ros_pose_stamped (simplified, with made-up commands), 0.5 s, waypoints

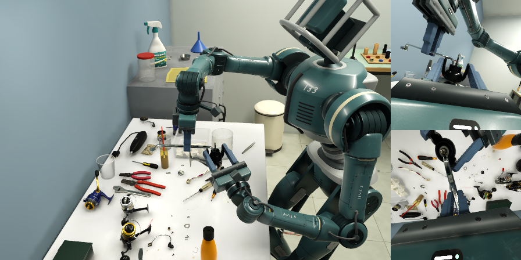R 508 45 1027, 6 -1 -100, 28 96 0, 12. L 425 71 1008, 22 -88 43, -97 -20 9, 56. Base. Camera 691 967 1609, -19 -85 -49, -97 23 -2
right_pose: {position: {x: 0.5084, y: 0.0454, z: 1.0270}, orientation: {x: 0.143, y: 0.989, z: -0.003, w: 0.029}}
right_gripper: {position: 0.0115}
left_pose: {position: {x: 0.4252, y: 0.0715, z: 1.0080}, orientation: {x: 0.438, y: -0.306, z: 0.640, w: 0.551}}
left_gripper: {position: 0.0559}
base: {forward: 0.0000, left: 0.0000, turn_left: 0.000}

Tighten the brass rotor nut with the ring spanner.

right_pose: {position: {x: 0.5082, y: 0.0420, z: 1.0205}, orientation: {x: 0.161, y: 0.987, z: 0.000, w: 0.001}}
right_gripper: {position: 0.0000}
left_pose: {position: {x: 0.4253, y: 0.0711, z: 1.0089}, orientation: {x: 0.437, y: -0.306, z: 0.641, w: 0.552}}
left_gripper: {position: 0.0464}
base: {forward: 0.0001, left: 0.0000, turn_left: 0.000}
